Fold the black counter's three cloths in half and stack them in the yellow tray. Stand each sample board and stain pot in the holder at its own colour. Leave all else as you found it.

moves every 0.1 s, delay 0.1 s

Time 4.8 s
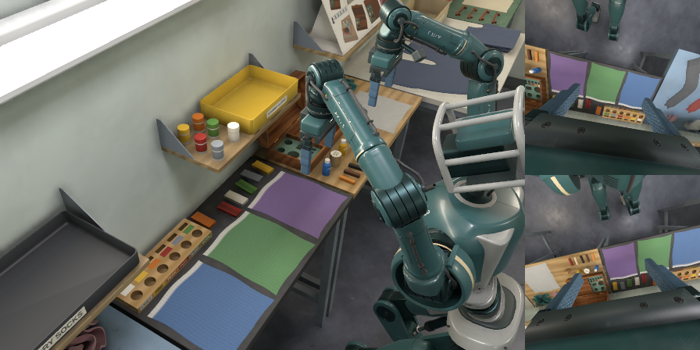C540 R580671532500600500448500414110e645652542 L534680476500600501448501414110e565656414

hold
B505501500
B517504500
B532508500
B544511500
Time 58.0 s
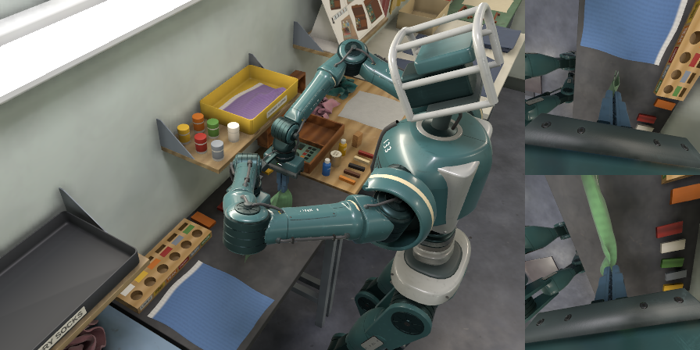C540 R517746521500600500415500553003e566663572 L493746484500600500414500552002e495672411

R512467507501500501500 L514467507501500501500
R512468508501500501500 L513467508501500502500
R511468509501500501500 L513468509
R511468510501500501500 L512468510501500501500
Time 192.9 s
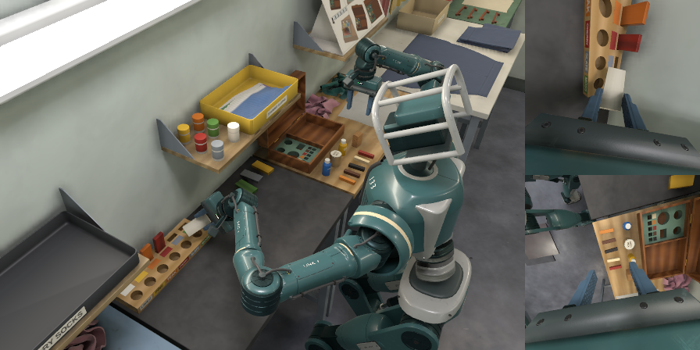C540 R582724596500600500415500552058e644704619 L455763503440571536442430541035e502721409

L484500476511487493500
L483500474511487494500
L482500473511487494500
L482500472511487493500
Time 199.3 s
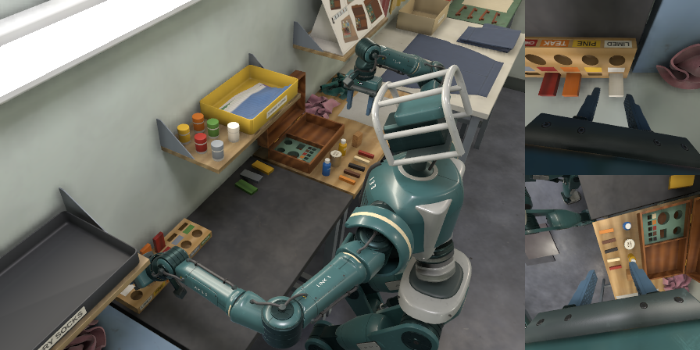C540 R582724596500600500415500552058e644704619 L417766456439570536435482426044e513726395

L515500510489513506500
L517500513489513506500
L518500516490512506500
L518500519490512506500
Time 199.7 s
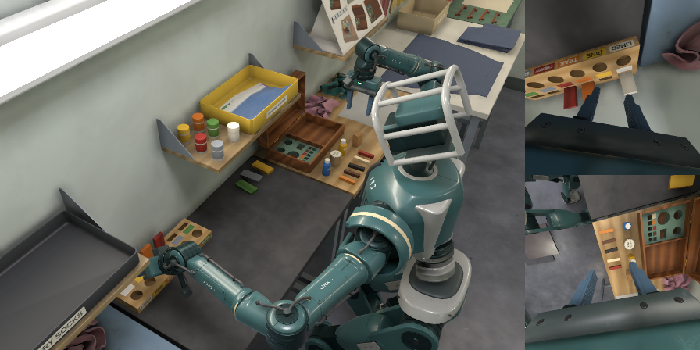C540 R582724596500600500415500552058e644704619 L424766461439571536425464444044e515726393

L520501521489513506500
L521500524489513507500
L521500526490513507500
L521500527490513506500
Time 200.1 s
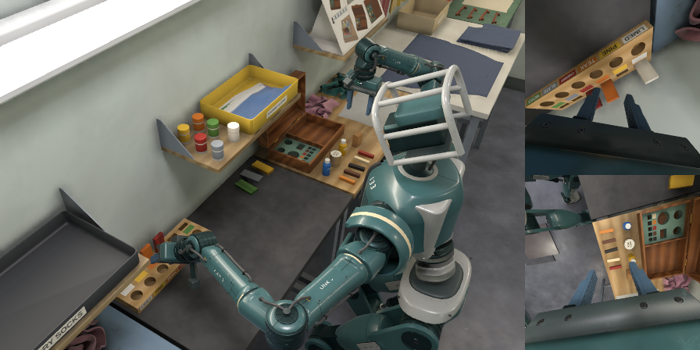C540 R582724596500600500415500552058e644704619 L433766471439570536421449466044e515726393

L522500528489512506500e493496509
L523500530489512506500e491494510
L522500530490512506500
L522500530490513506500
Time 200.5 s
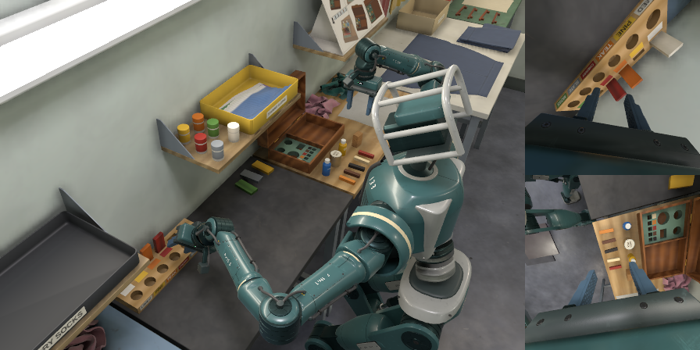C540 R582724596500600500415500552058e644704619 L442766483439571536422438490044e511725396

L523501531489513507500
L522500531489512507500
L521500530489512506500
L521500528490513506503
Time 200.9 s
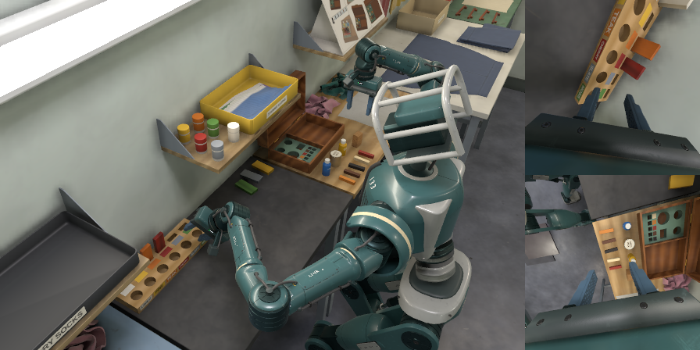C540 R582724596500600500415500552058e644704619 L452766497439571536429431515044e506724403

L520500527490513506500e488493522
L520500527489512506500
L520500527489512507500
L520501527490513507500
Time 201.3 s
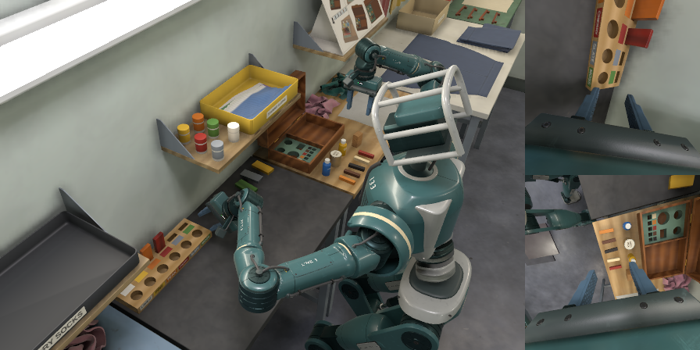C540 R582724596500600500415500552058e644704619 L460766509439571536441429539047e500721413

L521501529490513506500
L522502531489512506500
L522503531489512506500e491489537
L522503532490513506500e493490538
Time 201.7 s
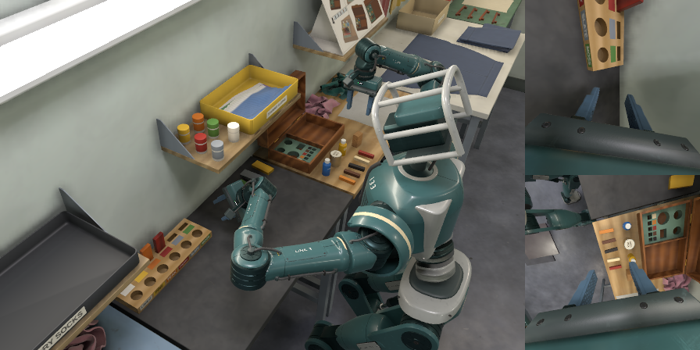C540 R582724596500600500415500552058e644704619 L470767522439571536457433560047e495719426

L523502532490513507500
L523503532489512507500
L523505532489512506500
L522504531490513506500
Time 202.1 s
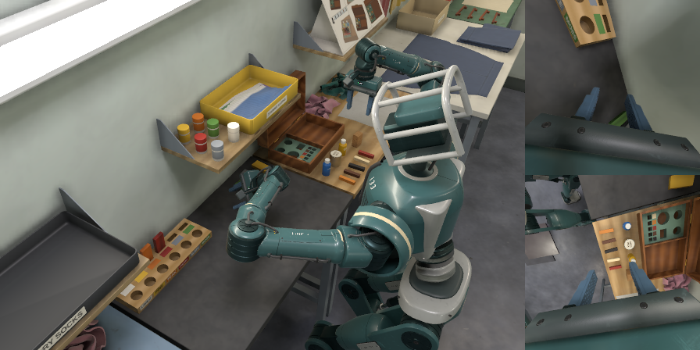C540 R582724596500600500415500552058e644704619 L479768536439571536477441577047e492715443

L521505530490513506500
L520505529490513507500
L519505527489512507500e507492535
L518505525489512506500e509492534
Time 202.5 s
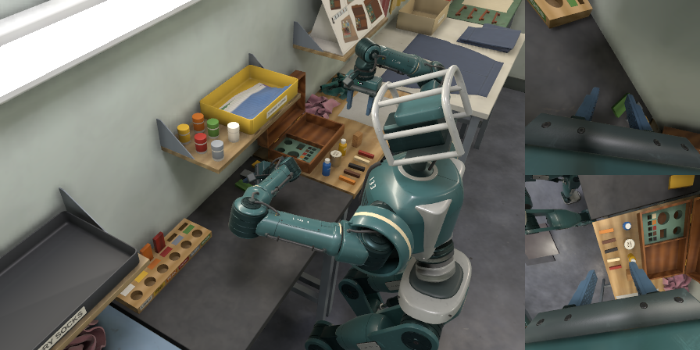C540 R582724596500600500415500552058e644704619 L488770549439570536498453588047e493714460

L516505522490513506500
L513506519490513506500
L511506516489512507500
L509506514490513507500
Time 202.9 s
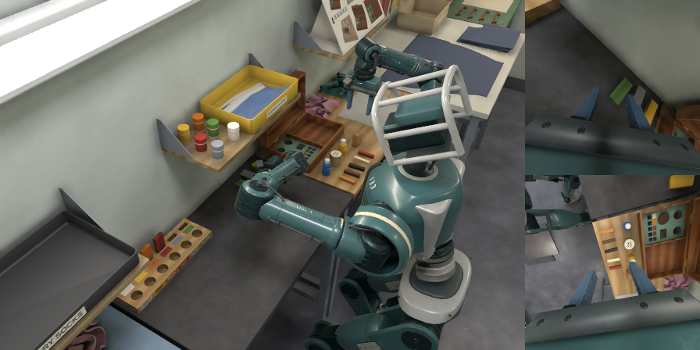C540 R582724596500600500415500552058e644704619 L495773558439571536519469593047e497711473

L506507510491513506500
L503507507491514506500
L501508506492515505500
L499510507493515505500
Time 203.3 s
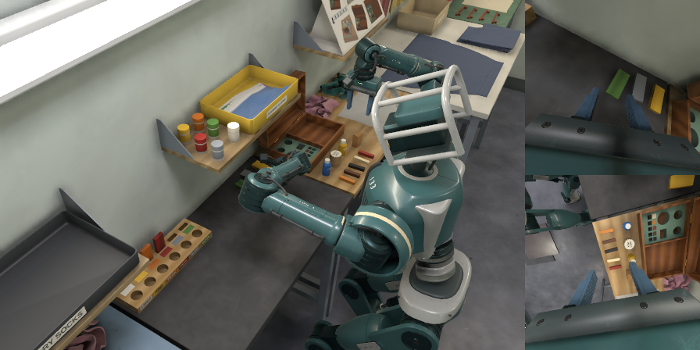C540 R582724596500600500415500552058e644704619 L497776563440570538540485590047e499710478

L497512507493515505500
L496512507494515504500
L496509506495512503500
L497507503497509503500
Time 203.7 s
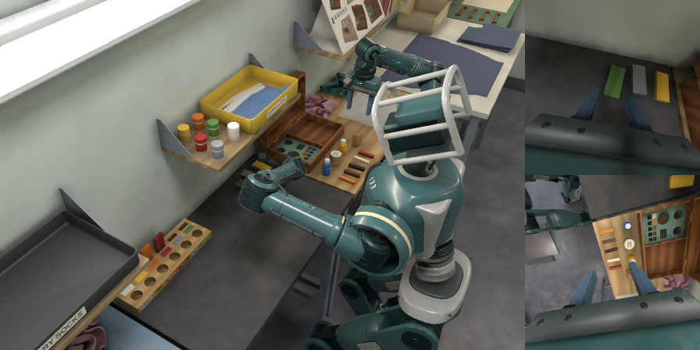C540 R582724596500600500415500552058e644704619 L495781566445571544560497580047e499711478

L499504502
L499501500499501500500
hold
hold
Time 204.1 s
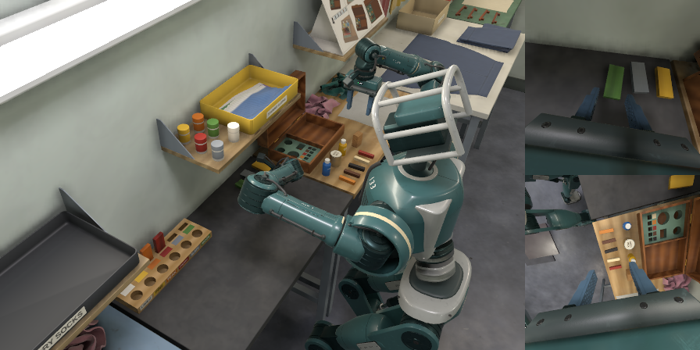C540 R582724596500600500415500552058e644704619 L495782566446571545564500576047e499711478

L499503502
L497506504
L494509505
L493510506501500500500
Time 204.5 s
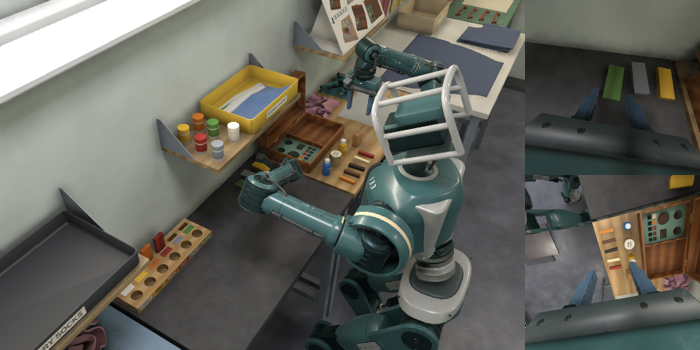C540 R582724596500600500415500552058e644704619 L494784567446571545564500577047e499712479

L493510506
L493510506
L494508505
L495505504
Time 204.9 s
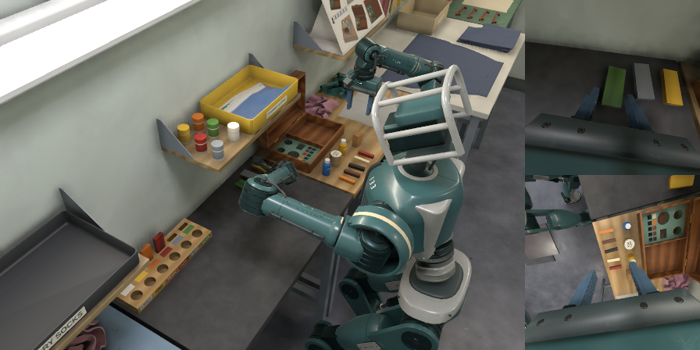C540 R582724596500600500415500552058e644704619 L491788570446571546564500577047e499716480

hold
hold
hold
L500500500500500500477
hold
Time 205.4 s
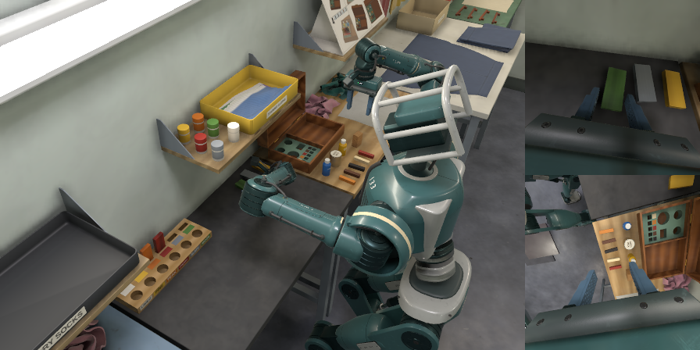C540 R582724596500600500415500552058e644704619 L490789571446570546564500576047e499717481

hold
hold
hold
hold
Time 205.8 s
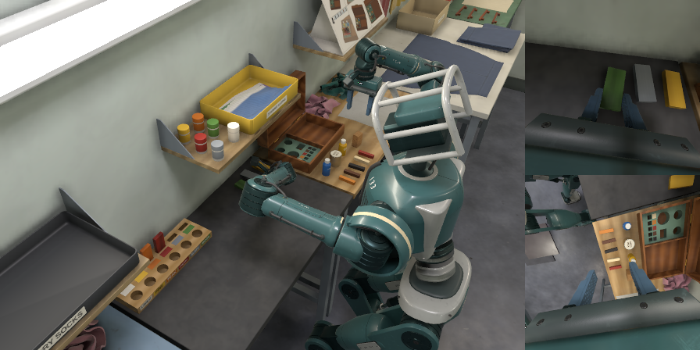C540 R582724596500600500415500552058e644704619 L490789571446570546564500576035e499717481

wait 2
L501489499
L503477498e501483496
L502473496502495498500e501481494
L500476494505490496500
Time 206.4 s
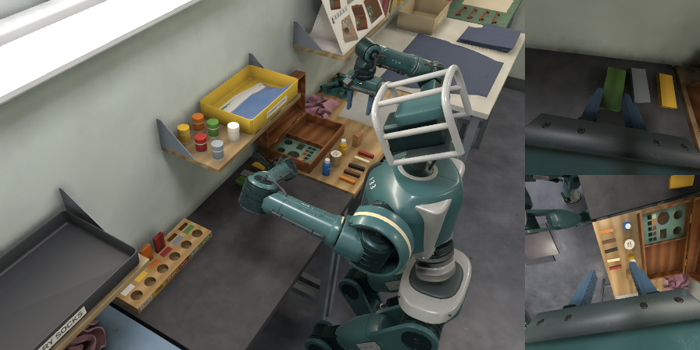C540 R582724596500600500415500552058e644704619 L491783570446570546564499577035e499714480

L497480491506486495500
L495482487507485495500
L493486484507485495500
L492489483507484494500
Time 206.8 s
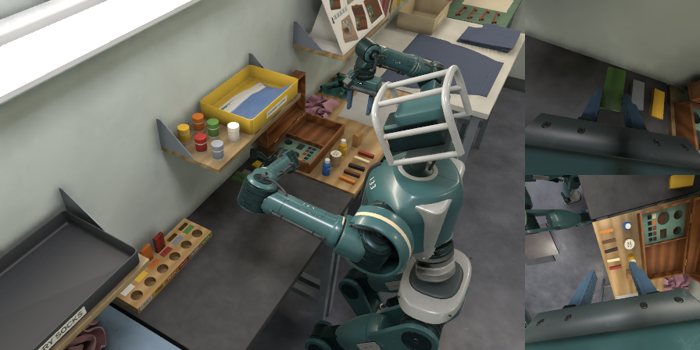C540 R582724596500600500415500552058e644704619 L489774565442570541546487588035e499709477

L492491484508484494500
L493492486509486494500
L494494487510486494500
L495494488510487494500
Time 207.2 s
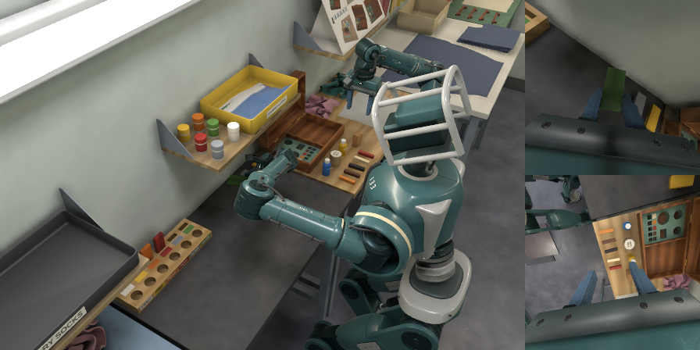C540 R582724596500600500415500552058e644704619 L486770559440571537523471593035e497709471

L495494488510487493500
L495494489511487493500
L495495489511487494500
L495495489511487494500e497501487
